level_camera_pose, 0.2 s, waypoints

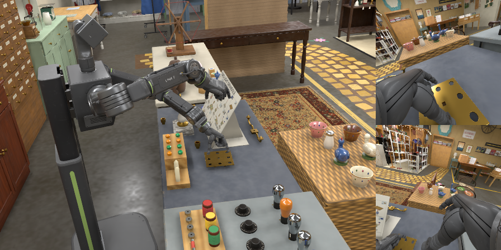R 80 563 1313, 5 87 48, 99 0 -11, 53, tips 12 -5 104, 12 84 105, 5 37 62, -8 34 55, -18 33 50. L 84 905 1461, 2 89 -45, -100 0 -5, 55, tips 12 7 104, 12 -85 105, 5 -37 62, -9 -34 56, -18 -33 50. Base. Camera 961, -3 46 89, 100 7 0
R520641578505587548599500489053t500500500i500500500m500500500r500500500l500500500 L521726615502589455400500495055t500500500i500500500m500500500r500500500l500500500 B500500500

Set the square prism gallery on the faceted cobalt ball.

Ri499499500m500500499l500501499 L521728615502589455400500495055m500499499r500500499l500500499
